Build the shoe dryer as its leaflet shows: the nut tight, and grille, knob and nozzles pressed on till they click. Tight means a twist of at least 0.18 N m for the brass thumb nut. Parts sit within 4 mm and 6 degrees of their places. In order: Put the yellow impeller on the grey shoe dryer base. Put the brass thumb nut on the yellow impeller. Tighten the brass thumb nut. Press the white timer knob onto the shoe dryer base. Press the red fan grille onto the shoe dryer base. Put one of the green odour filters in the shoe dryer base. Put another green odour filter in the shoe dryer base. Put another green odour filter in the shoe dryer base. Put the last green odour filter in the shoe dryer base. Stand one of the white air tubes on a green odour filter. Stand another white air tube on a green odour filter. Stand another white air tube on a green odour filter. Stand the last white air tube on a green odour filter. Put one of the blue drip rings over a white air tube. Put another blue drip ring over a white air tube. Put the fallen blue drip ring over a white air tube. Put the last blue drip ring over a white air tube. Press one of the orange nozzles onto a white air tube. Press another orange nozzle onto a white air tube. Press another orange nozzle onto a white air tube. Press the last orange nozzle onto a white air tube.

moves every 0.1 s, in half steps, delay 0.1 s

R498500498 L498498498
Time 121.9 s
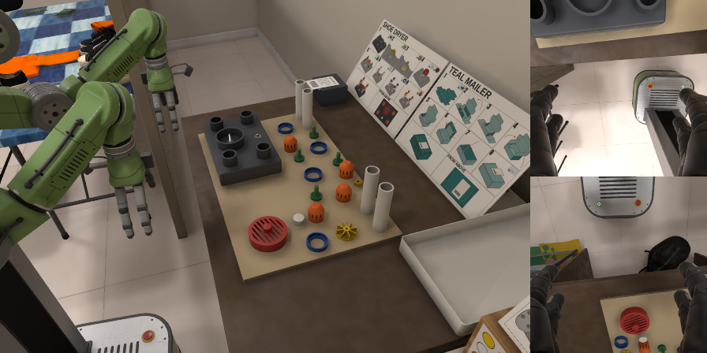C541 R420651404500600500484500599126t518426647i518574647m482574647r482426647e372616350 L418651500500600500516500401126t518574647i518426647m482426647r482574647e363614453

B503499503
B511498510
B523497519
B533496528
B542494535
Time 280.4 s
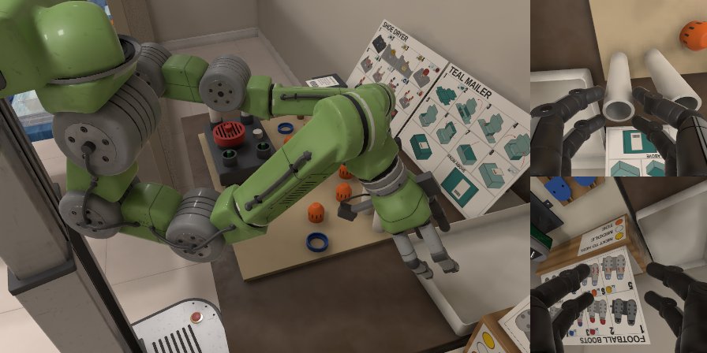C541 R553623345556582489518500598060t518462647i518538647m482538647r482462647e462623362 L561671432525597504484500599025t519520647i518479647m482479647r482522647e469600442

Lt500499500i500502500m500502500r500498500
R496498500 Lt500493498i500509497m500509497r500491497
L496498502t500484494i500520492m500521492r500480492
Lt500477489i500531484m500531483r500469484
Li500531484m500531483r500469484
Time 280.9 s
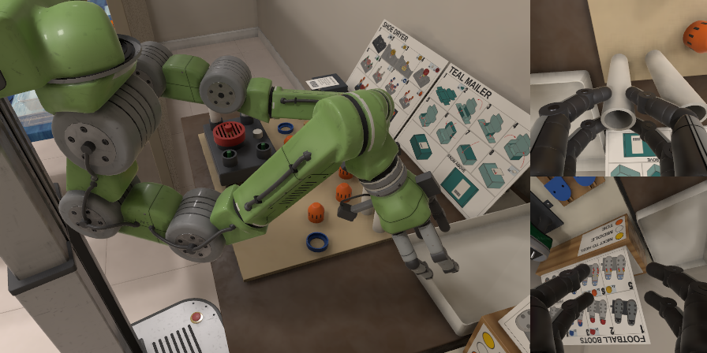C541 R553623345556582489518500598060t518462647i518538647m482538647r482462647e462624362 L561674432525597504484500599013t519514646i518485646m482485646r482515646e469600442

Re504500500 L496496502m500529484r500471484e502492500
R498488502e504492500 L496488502t498481490i500530484m500527485e502484500
R498472502e504476500 L498472502i500529485m500525487r500474486e500476500
R496458502e506464498 L498456502t497482491m500524487e498472500
R496454500e504462498 L496454502e498468500
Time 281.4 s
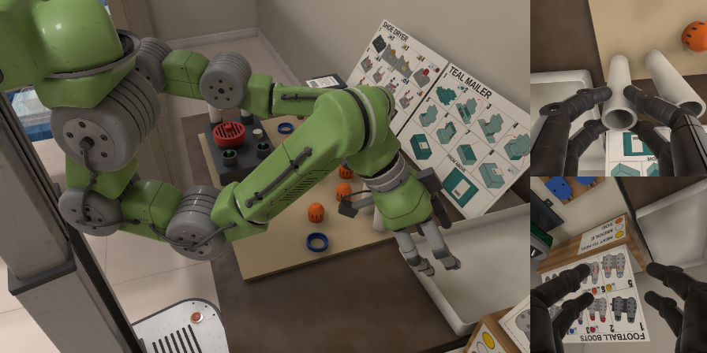C541 R553620345556582489518500598060t518462647i518538647m482538647r482462647e462621362 L561671432525597504484500599011t520512645i518485646m482489645r482512645e469597442

R496458500e502462500 L496458502e500464498
R496462502e502464500 L494460500t498482491r501475487e500462498
R496460502e502462500 L494460500e500460498
R498466500e498466500 L496468500e502456500
Re496480502 L496484502e504468500
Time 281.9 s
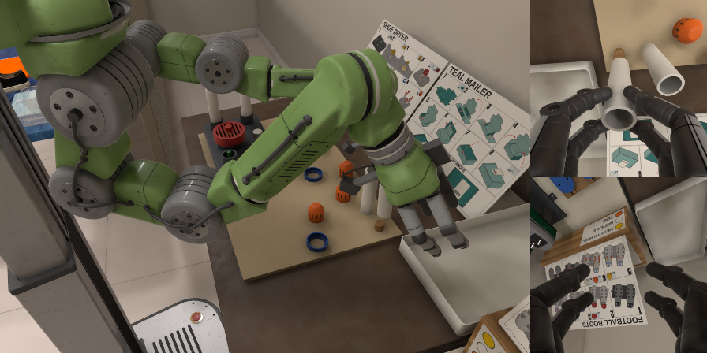C541 R553609345556582489518501598060t518462647i518538647m482538647r482462647e462610362 L561660432525597504484500599011t520512645i518485646m482489645r482512645e469588442

R496496502
R496498502
hold
Li501529484m501524487r501476487
L492496501i501529484m501523487r501476487
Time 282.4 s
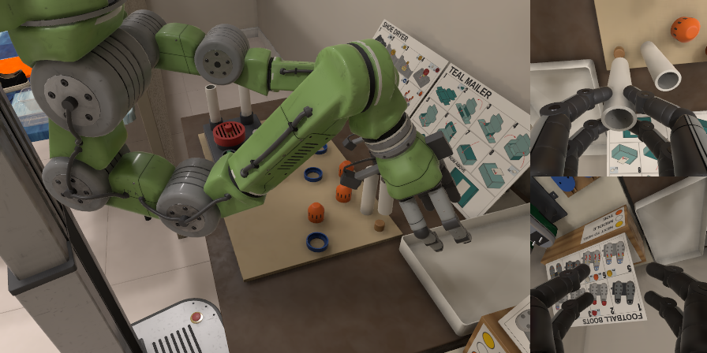C541 R553607345556582489518501598060t518462647i518538647m482538647r482462647e462608362 L561658433525597504484500599011t520512645i518485646m482489645r482512645e469584442

L476494504i501529484m501523487r501476487e476546504
L451490511500498500500t497482491i501530484m501524488r501475487e455582509
L423488517500496500500t497481491i501530484m501524488r501475487
L400486524500494500500t497481490i501531483m501524487r501474486
L386486527500494502500i501530483m502524487r502475486
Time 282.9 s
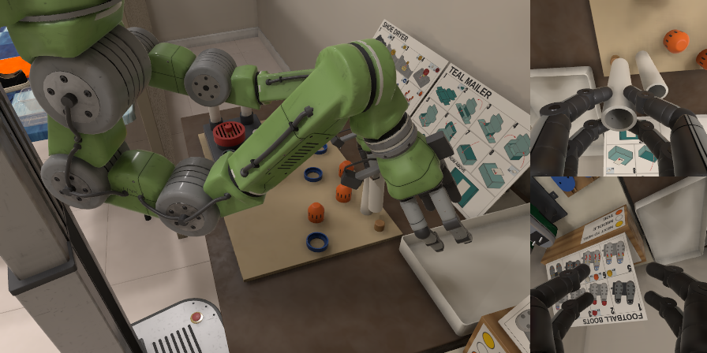C541 R553607345556582489518500598060t518462647i518538647m482538647r482462647e461607362 L552656434526597504482500598011t520512645i518486646m482489645r482512645e459599443

L382482528500494504500t497481491i502530484m502524488r502475487
L382482534500492504500i502530484m502524488r502475488
L385484543502490506500i502530484m502524488r502476488
L390484555502490506500t497482491i502528485m502523488r502476488
L397482567500490506500i502527485m502522489r502477488
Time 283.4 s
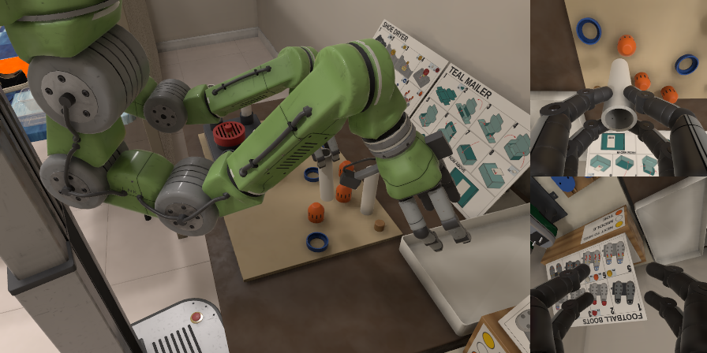C541 R553607345556582489518500598060t518462647i518538647m482538647r482462647e461607362 L521652443525597506475500597011t520512646i518486646m482489645r482512645e433616448

L409480580500490506500t497483491i502527486m502521490r502478489
L420480593500490504500i502526486m502521490r502478489
L433482604500490504500t497483492i502527486m502520490r502478489
L445482609500490506500i502527486m502521490r502478489
L454484613500490504500i502527486m502521490r502478489
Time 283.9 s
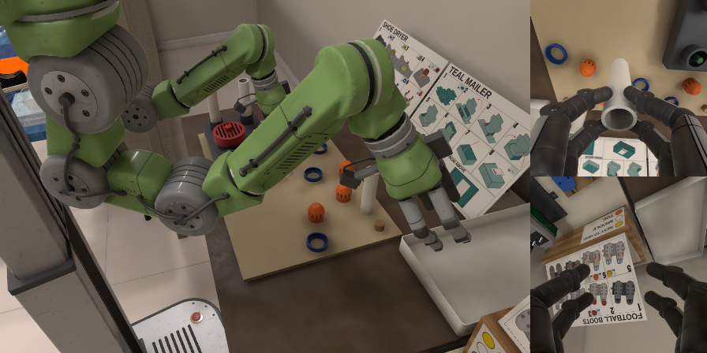C541 R553607345556582489518500598060t518462647i518538647m482538647r482462647e462607362 L497647465522597507467501594011t520512646i518486646m482489645r482512645e414619456

L460486618500492504500i502527486m502520490r502478489
L462492616502492504500i502526487m502520491r502479490
L465500608502494502500i502526487m502520491r502479490
L472510584502496500500t497484492i502526487m502520491r502479490
L481520551502496500500i502526487m503519491r503479490
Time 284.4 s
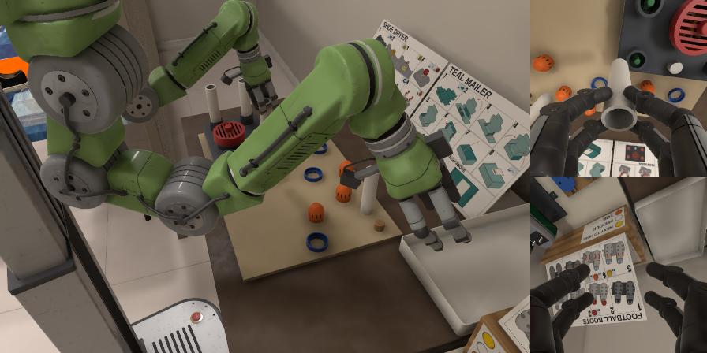C541 R553607345556582489518500598060t518462647i518538647m482538647r482462647e462607362 L487644496519598508460501592011t520512646i518486646m482489645r482512645e411617463

L490516523i503526487m503519491r503480490
L495506508i503526486m503520491r503479490
Li503526486m503520491r503479490
Li503527486m503520491r503479490
Li503527486m503520491r503479490
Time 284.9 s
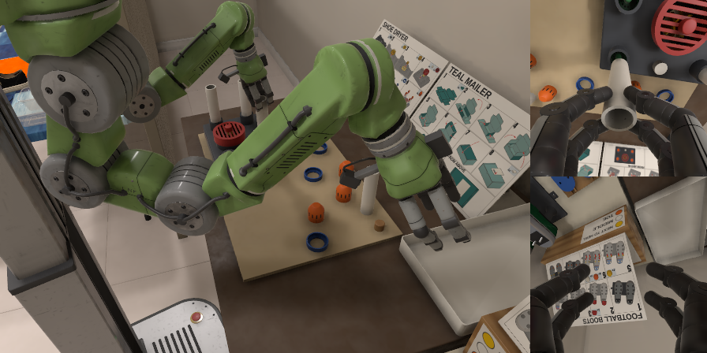C541 R553607345556582489518501598060t518462647i518538647m482538647r482462647e462607362 L485647503519598509459500591011t520512646i518486646m482489645r482512645e411619465

Li503526486m503520491r503479490
Li503526486m503520491r503479490
L498500498i503526486m503520491r503479490
Li503527486m503519491r503479490
Li503527486m503519491r503479490
Li503526486m503519491r503480490
Li503526486m503519491r503480490
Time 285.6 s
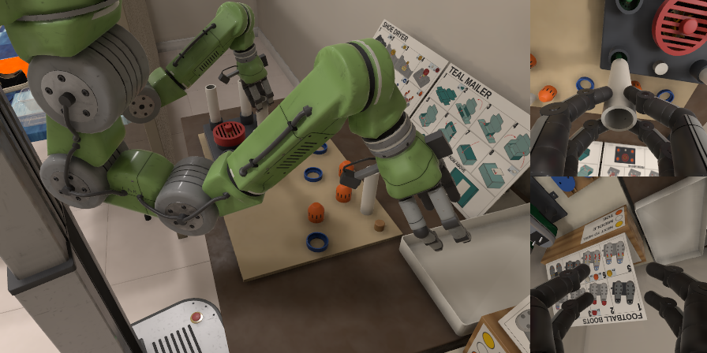C541 R553607345556582489518501598060t518462647i518538647m482538647r482462647e462607362 L485648503519598509459500591011t520512646i518486646m482489645r482512645e411619465

L492502497500500498500i503527486m503519491r503479490e494510500
L477508490503500488500t497483492i503527486m503520491r503479490
L467514486505500482500i503527486m503520491r503479490
L477514490505500486500i503526486m503519491r503480490
L488514495502500494500i503526487m504519491r503480491
